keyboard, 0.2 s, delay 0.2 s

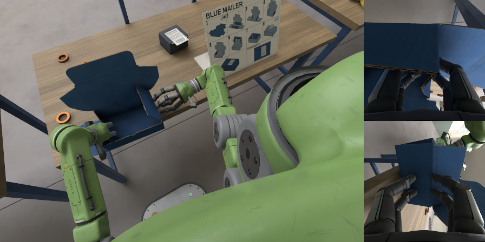R -94 618 393, -88 25 -40, -23 -97 -10, 34, tips 18 -25 146, 18 25 146, -18 25 146, -18 -25 147. L -307 660 291, -4 87 48, -93 14 -34, 0, tips 18 9 145, 18 -5 141, -18 -8 143, -18 7 143. Base. Camera 1486, 0 89 46, 100 0 0

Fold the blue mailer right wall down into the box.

R> a4 f7 s1 i2 l4
